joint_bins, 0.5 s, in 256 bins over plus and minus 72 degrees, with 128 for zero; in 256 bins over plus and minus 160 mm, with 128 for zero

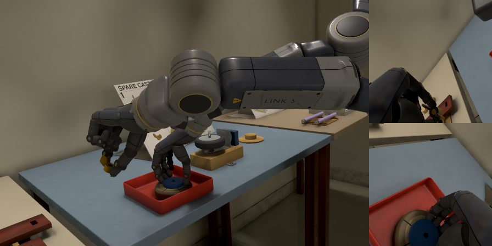R joints -71 46 71 45 -67 -37 36, 510 133 843, 1 1 -100, 100 7 1, 48, tips 14 12 124, 21 76 125, 4 75 125, -13 70 122, -27 72 109. L joints -6 -3 39 98 48 -47 -72, 488 350 962, 47 17 -86, -86 31 -41, 6, tips 15 -30 124, 16 -59 126, 7 -43 68, -10 -41 60, -22 -41 55. Torso joints 731. Base. Camera 99 711 1130, 52 -83 -20, -85 -51 -9

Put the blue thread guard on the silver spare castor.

119 128 133 152 145 118 106 83 128 131 127 127 126 128 128 126 127 128 126 128 128 127 128 128 127 128 129 128 128 128 0 128 128 128 128 128 128 128 128 128 128 128 128 128 128 128 128 128 128 128
